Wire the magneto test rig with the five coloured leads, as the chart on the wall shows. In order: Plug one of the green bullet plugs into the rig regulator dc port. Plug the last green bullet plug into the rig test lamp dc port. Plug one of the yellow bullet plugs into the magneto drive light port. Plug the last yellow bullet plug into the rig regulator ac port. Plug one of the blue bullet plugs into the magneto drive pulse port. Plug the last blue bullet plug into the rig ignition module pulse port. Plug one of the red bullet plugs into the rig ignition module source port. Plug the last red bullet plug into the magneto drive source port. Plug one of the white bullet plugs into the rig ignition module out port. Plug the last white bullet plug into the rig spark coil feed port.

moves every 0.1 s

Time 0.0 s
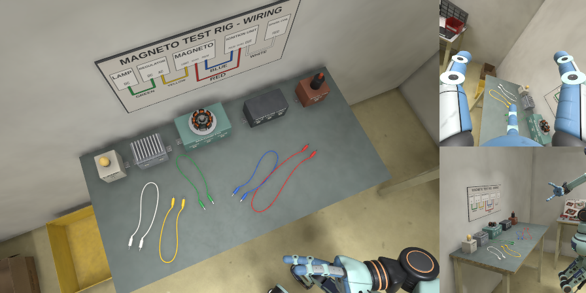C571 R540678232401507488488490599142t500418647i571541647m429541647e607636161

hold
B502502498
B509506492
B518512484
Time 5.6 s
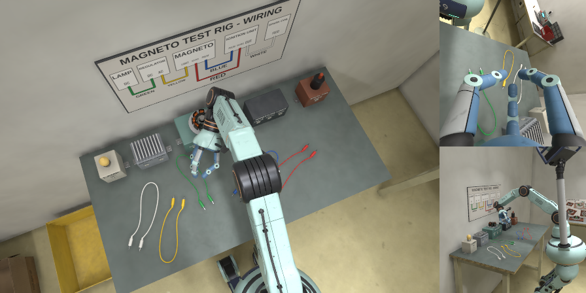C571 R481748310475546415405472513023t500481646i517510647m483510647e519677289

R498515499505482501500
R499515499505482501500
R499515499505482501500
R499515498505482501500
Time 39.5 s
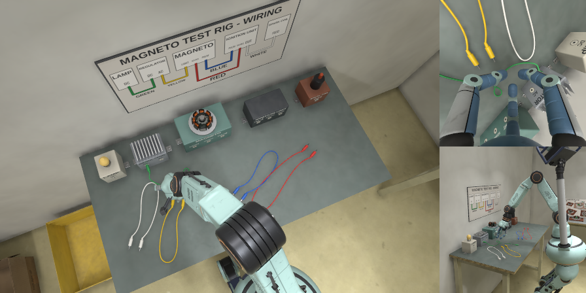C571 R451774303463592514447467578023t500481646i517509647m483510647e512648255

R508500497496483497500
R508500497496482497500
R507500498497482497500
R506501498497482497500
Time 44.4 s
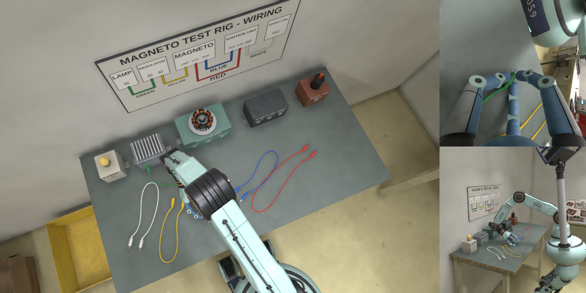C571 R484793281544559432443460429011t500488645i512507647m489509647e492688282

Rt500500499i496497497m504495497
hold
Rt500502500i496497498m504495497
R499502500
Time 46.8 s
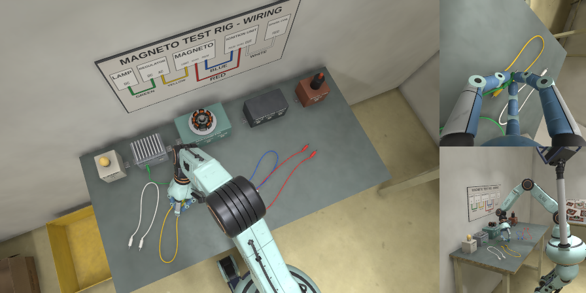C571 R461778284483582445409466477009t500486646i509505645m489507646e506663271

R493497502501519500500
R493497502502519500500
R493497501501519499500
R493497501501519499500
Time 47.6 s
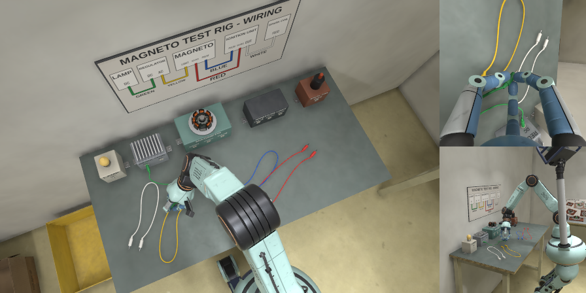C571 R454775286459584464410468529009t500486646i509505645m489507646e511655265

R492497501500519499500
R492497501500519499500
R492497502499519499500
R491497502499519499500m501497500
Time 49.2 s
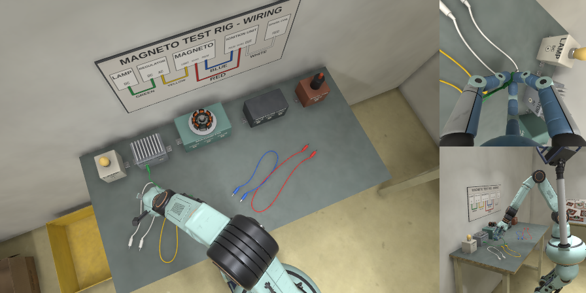C571 R434769292454585523486467593008t500487646i508504645m488507647e508647249

R484496504506516500500
R482496505507517501500
R482496506507517503500
R483496505506517504500m504498499
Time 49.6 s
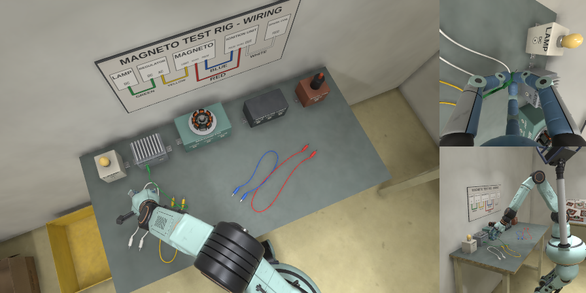C571 R427768295459582540508459591008t500487646i508504645m488507647e502648246

R485497504505518504500
R487497504503518505500
R488498504501518506500t500503499i499500500m503496498
R488498505501518506500
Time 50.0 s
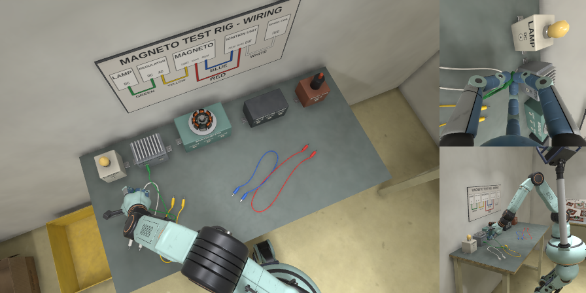C571 R421767297467577555538458582007t500487646i508504645m489508647e496651244

R486498505501517507500
R484498506501517507500
R481498510501515507500
R475498516501512507500
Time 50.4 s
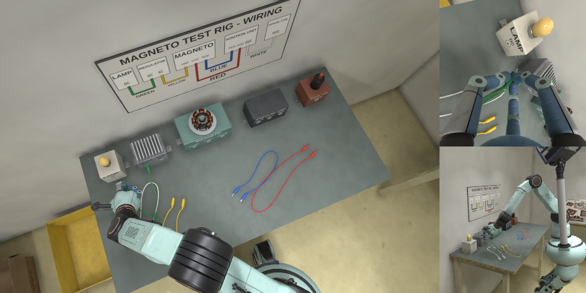C571 R414766301473573563561462570007t500487646i507504645m489508647e489656244

R476499518502508506500
R482501517502504504500
R490501511
R497500504500500501500
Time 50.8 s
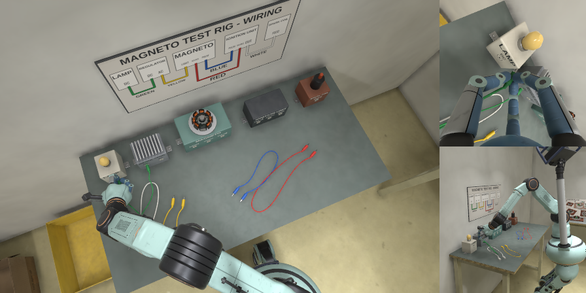C571 R407766307474571565567464565007t500487646i507504645m489508647e484661246

hold
hold
hold
R497500507
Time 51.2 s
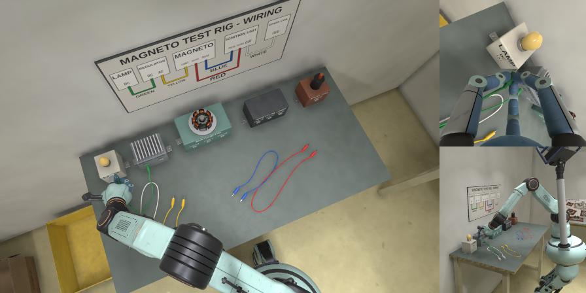C571 R407766307473571565567465565007t500487646i507504645m489508647e484661246

R494500514
R493502517
R492504517
R494506513
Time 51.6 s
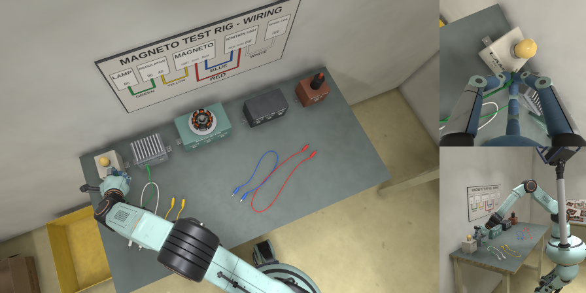C571 R404767315474571565567465565007t500487646i507504645m489508647e482665249

R496507510
R498507505
R499506502t500502499m502496499
R499505500t500501500m501499500
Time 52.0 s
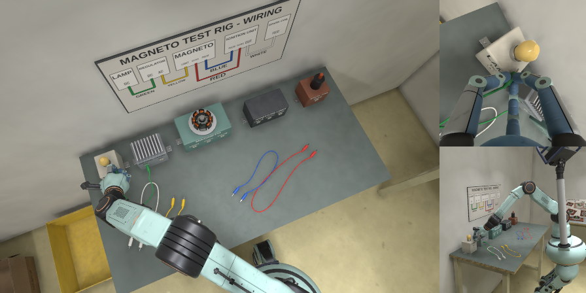C571 R403770317474571565567465565007t500487646i507504645m489508647e480667251

R500504499t500499500i501501500m499501500
R501505499t500496500i503502500m497501500
R501506498t500496500i503502500m496501500
R501506498500500500500
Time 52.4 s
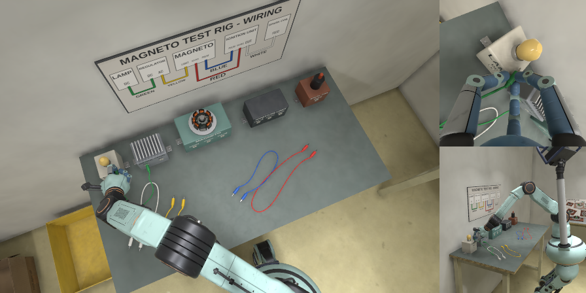C571 R403771316473571566567465565012t500485646i511507645m491511646e480668251

R501505498m494500501
R500504499t500498500m494500501
Rt500501500i498498499m496500501
Rt500501500i497498499m499500500
Ri496497498m501500500
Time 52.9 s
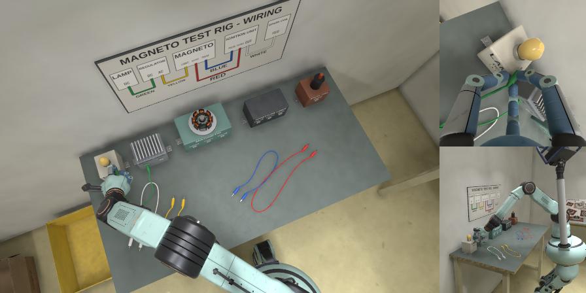C571 R403771316473570566567465565018t500484646i513508646m484510647e480668251

R500503500500500500500t500500501i501499501m502498500
R501504500505500502500t500502500i497498499m504496498
R501506500512500504500t500504498i494496497m507495496
R500505500510500504500t500503500i500501500m503498500
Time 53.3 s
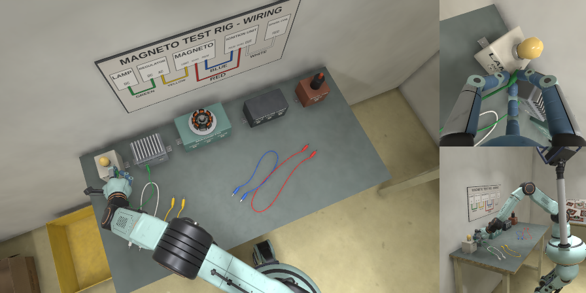C571 R404772316471563572568461562015t500485646i514508646m487508646e478669250

R499503501504500502500t500503501m498500501
Rm498500501
Rt500500499i498498499m502498499
Rt500503498i493495497m508496497
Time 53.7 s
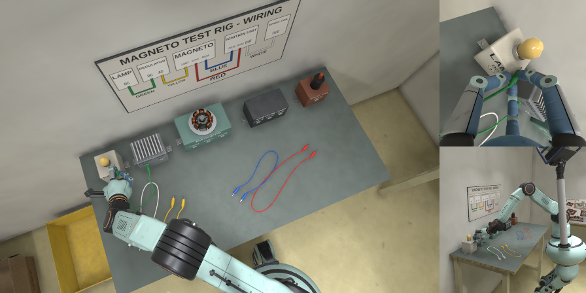C571 R403772315470560574569460561014t500488646i515509646m486507646e478670250

Rm508496496
Ri492495497
R499501502t500505498i491495496m507497497
Rt500506498i490495496m507497497
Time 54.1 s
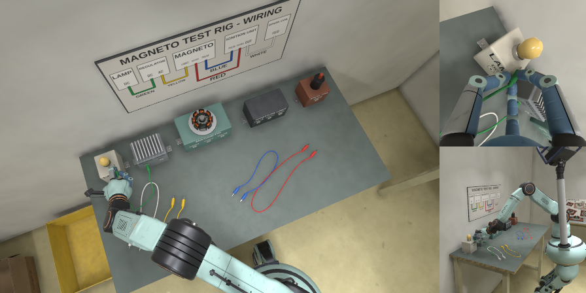C571 R403772315470560574569460561012t500488646i515508647m488506646e478670250

R499499502t500507497i489494494m508496496
R500497502i488493494m509496496
R502498492501500500500t500508496i488493493m510495495
R506501478503500501500t500508496m511494494
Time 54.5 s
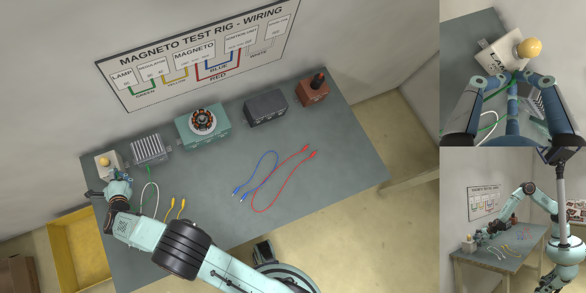C571 R404771313469559575569460560009t500489645i512506645m489506646e478669249

R505508471508501503500t500509495i489494494m512493493
R500517473514501505500t500510495i488494494m513493492
R495525481517500506500t500511494i487493493m514492491
R493529490516500507500t500511494i487493492
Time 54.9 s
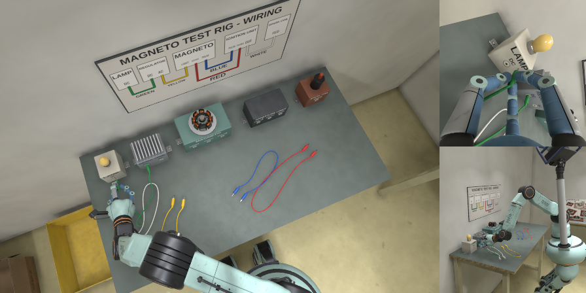C571 R403779303466541585573454551008t500489645i511506645m489505645e470675244

R493528497512500506500t500512493i486492491m515491490
R495523503508500503500t500513493i485491491m516490490
R497514503
Rt500509495i489494494m512492493
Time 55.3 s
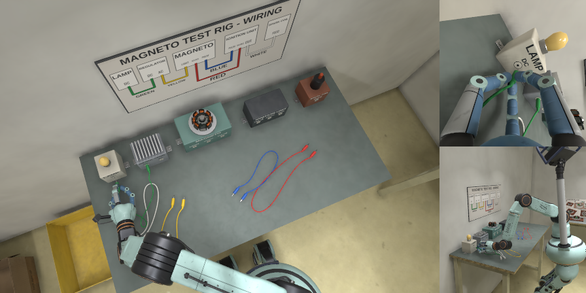C571 R401786304465531588575452546007t500489645i511506645m489505645e463689244

R500501500
Rt500510495
Rm512492493
R500500501499499500500
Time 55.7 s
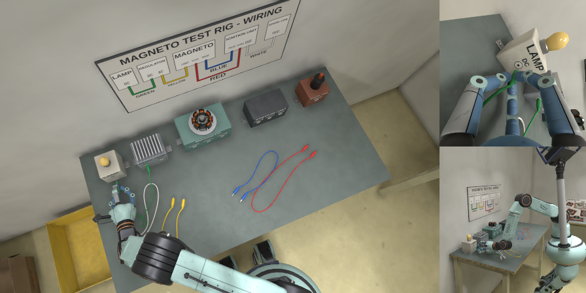C571 R401787304465531588574452547008t500489645i511506645m489505645e463689244

R499499502497499499500
R498499503497499499500
R498499503497499499500
R498499503
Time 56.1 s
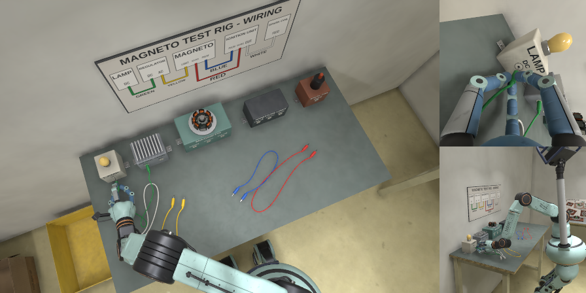C571 R401786305464535586573453550008t500489645i511506645m489505645e464687245

R498500503
R499500503
R499500504
R498500504i490494494
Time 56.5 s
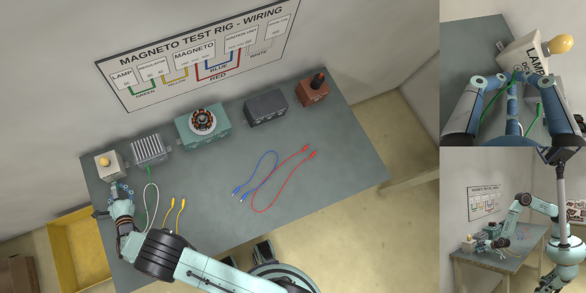C571 R400786306464536586573453550008t500489645i511506645m489505645e464687246

R498500504
R498500506t500511494i489493494m513491492
R497500508t500513492i488492492m515490490
R497500509t500515492i486491491m517489489
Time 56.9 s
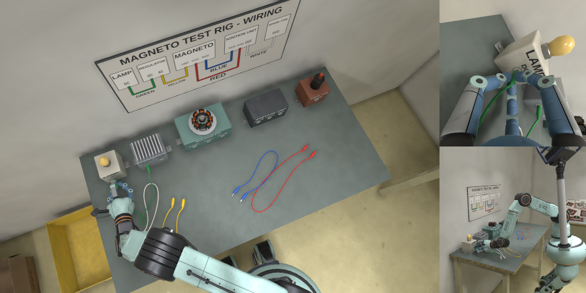C571 R399786308464536586573453550007t500489645i510506645m489504645e464688247

R497500509t500515491i485490490m518489488
R496500510i486490491
R496501511
R497501509
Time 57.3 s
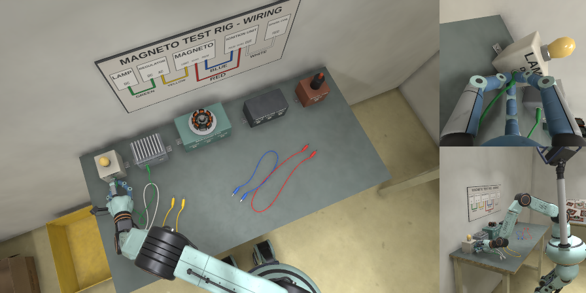C571 R399786309464536586573453550007t500489645i510506644m488503645e464688248

R498501507t500514493i483490489m520492488
R498501505
R500501503
R501501501
R501501499
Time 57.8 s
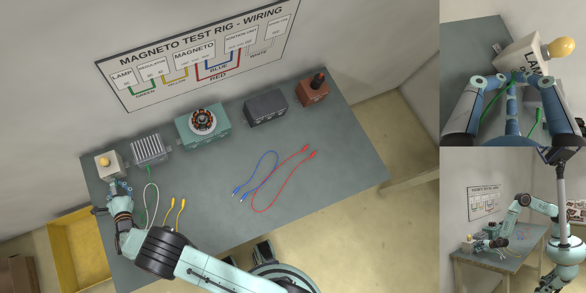C571 R399786309463535586573453550007t500489645i510506644m489503645e464688248

R501501499
Rt500513493i484490490m518492489
Rm518491489
Rt500514492i483489488m519491488
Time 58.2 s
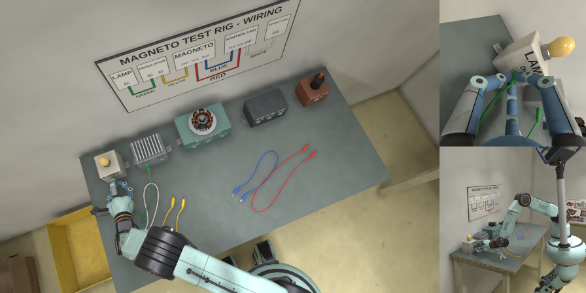C571 R399786309464535586573453550007t500489645i510506645m489504645e464688247

Rt500512493i485491490m516492490
Rt500505497i493496496m507496496
R500500500t500499500i501500500m499500500
R500500501t500497500i502501500m498501500
Rt500496500i503502500m497502500
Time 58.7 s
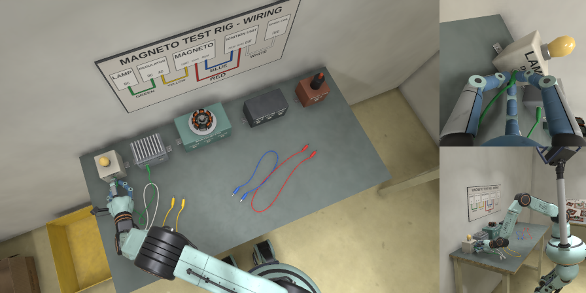C571 R399786309464535586573453550012t500486645i512507645m487505645e464688247

hold
hold
R501499497t500498500m498502500
R502498495499500500500t500497501i502501501m498503501
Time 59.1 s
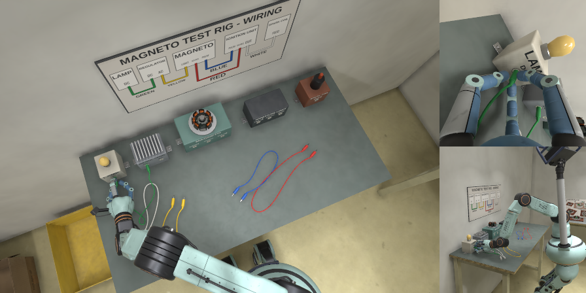C571 R399786308464536586573453550017t500484645i514509645m485507645e464688247

R503496492498500499500
R504494490497500498500t500498501i502501501m499502501
R506490487494500497500
R507486485491501497500i501500501
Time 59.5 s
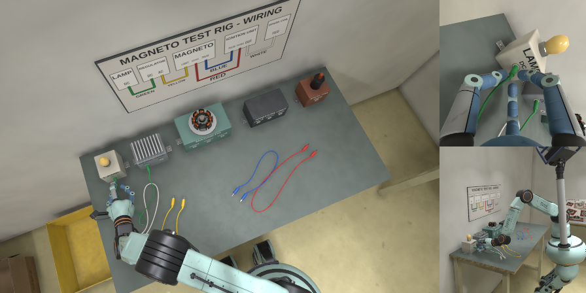C571 R401783304465543583571455553021t500481647i516510646m484509646e466682245

R510484485494502498500m499501500
R514484484497503499500
R524485481496507498500
R534486478494512497500
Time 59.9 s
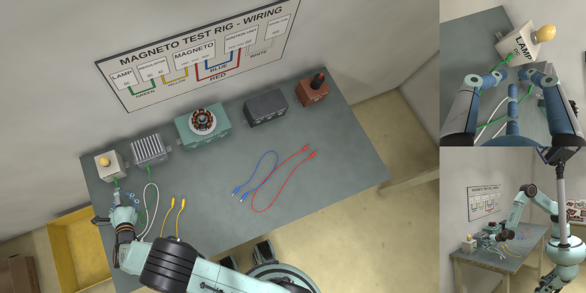C571 R410776296472550582574457551022t500481647i516509647m483510646e472672241

R540490478492515498500
R542494479492516498500
R542498481492516498500
R543501482492517498500
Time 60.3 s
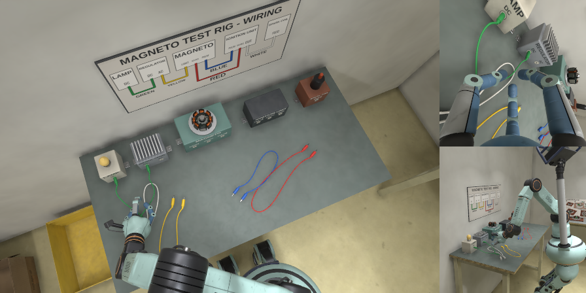C571 R429774286492560580584461538022t500481647i516509647m483510646e478663236

R544505484492517499500
R543509486492515499500
R539515490494512499500
R534520495496508500500
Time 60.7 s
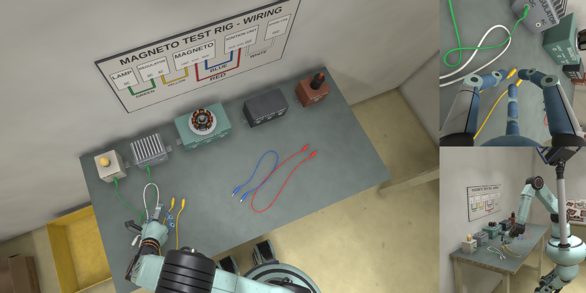C571 R445778281506567574589463526022t500481647i516509647m483510646e481659235

R522520499
R511517503
R504510503
hold
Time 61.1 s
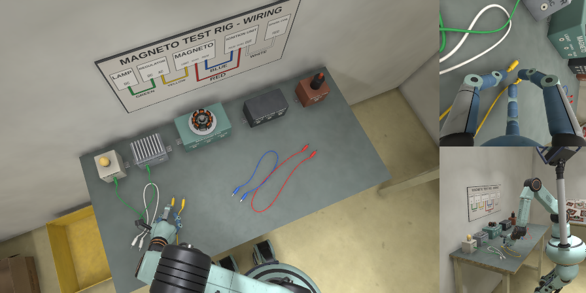C571 R452786281508568573590464524022t500481647i516509647m483510646e479662237

hold
hold
R500502508
R501505516
R501508520
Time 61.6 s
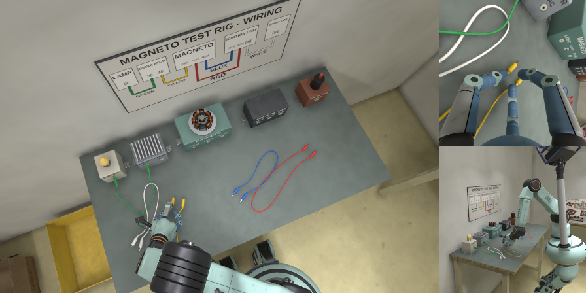C571 R452787285508568573590464524022t500481647i516509647m483510646e479663240

R501510518
R501511514
R501511510t500503500i498499500m503498500
R501509505t500503499i495497498m504498499
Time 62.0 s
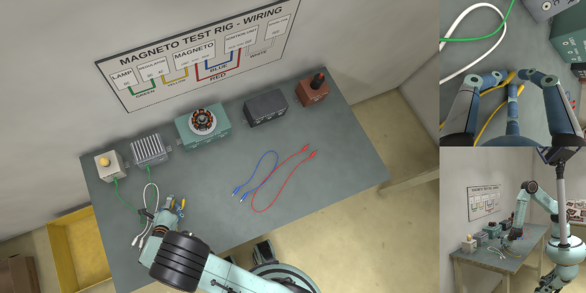C571 R452791291508568573590464524022t500482647i516509647m483509646e477667244

R501505501t500504500i496498500m503498500
R501503500t500504501i496498500m503498501
Ri497498501m503498501
R500502500t500499501i499499500m500499500
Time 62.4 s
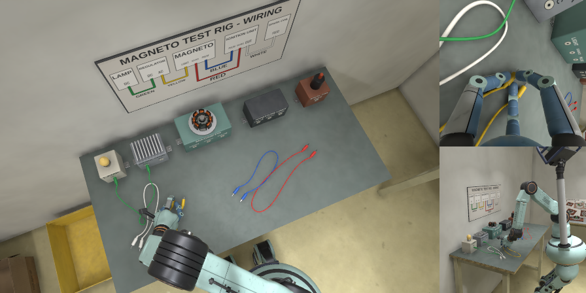C571 R452792292508568573590464524011t500488646i512507647m487508647e477668245

Rt500502498i495497497m504496497
Rm505496497
Rt500503499i495497498
R501501500m505495498
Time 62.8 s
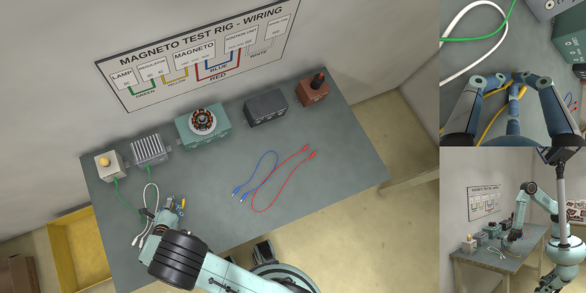C571 R452793292508568573590464524007t500488645i508504644m489509646e477668245

hold
hold
R501500500
R502496501
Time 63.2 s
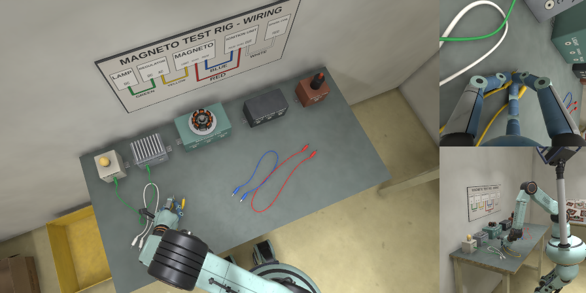C571 R452792292508568573590464524005t500488646i506503644m489508647e477668245

R504488505
R508479510t500502499i501501500m502496498
R516472517500497500500
R523469524499494500500
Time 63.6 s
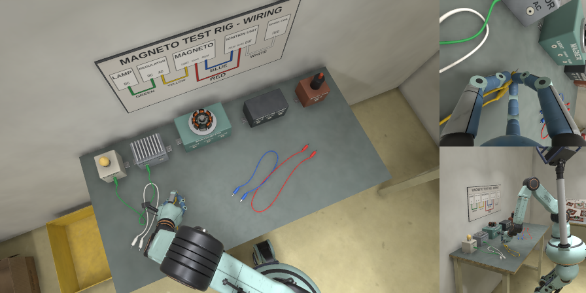C571 R457782298505568573589464527006t500487646i506504644m489508646e484660246

R527470530499489500500
R529472532499485500500
R529475533499483500500
R529477535499482500500
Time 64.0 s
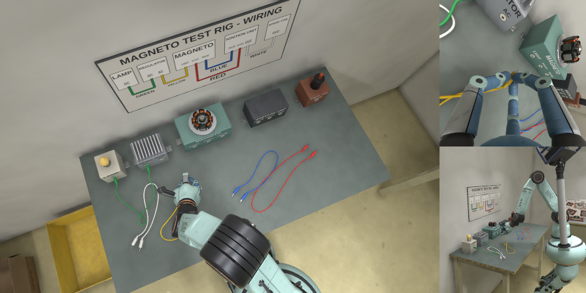C571 R469771312489570571581465547007t500487646i507504644m489508646e505648249

R528479537499482500500
R525481540499483500500
R520487539500488499500
R513492538500493499500
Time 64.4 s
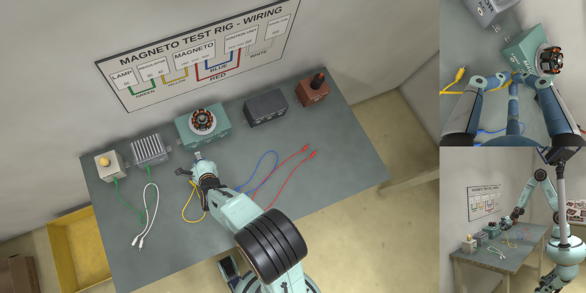C571 R480764329475571566568464564007t500487646i507504644m489508646e520644251

R505496530500496500500
R500500521
R499501511
R499500503
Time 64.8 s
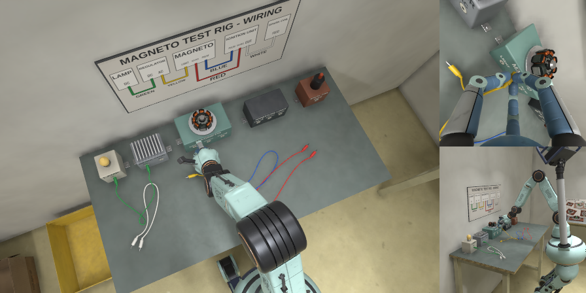C571 R480763337473571566567465565007t500487646i507504644m489508646e521645255

hold
Rt500504498m501496499
R499500501
R497500507
